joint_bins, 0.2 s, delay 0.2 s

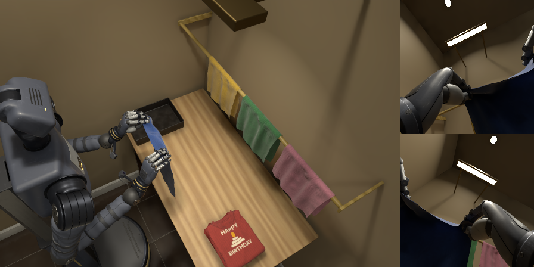R joints -25 -3 -15 126 -14 27 7, 432 -84 1231, 97 24 4, -3 -1 100, 0, tips 16 43 123, 21 56 126, 4 55 124, -12 50 122, -28 51 109. L joints -19 14 -21 126 22 28 -21, 436 98 1231, 96 -28 4, 4 -1 -100, 0, tips 14 -39 126, 21 -50 125, 4 -48 126, -12 -47 122, -28 -49 109. Torso joints 881. Base. Camera 194 -693 2248, 33 49 -81, 86 -50 4

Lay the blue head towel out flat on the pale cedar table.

135 131 129 126 128 107 131 0 128 128 128 128 128 128 128 128 128 128 128 128 128 128 128 133 124 132 124 131 109 127 0 128 128 128 128 128 128 128 128 128 128 128 128 128 128 128 128 128 128 128
